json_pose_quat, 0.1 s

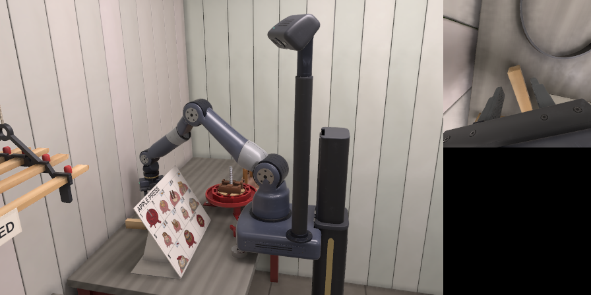R 611 -110 59, 0 0 -100, -85 -53 0, 51. Base. Camera -123 1315 817, 26 -92 -31, -96 -26 -3
{"arm": {"position": [0.611, -0.110, 0.059], "rotation": [0.000, 0.875, -0.484, 0.001], "gripper": 0.051}, "base": [0.000, 0.000, 0.000]}

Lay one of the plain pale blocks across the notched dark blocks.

{"arm": {"position": [0.611, -0.110, 0.058]}}
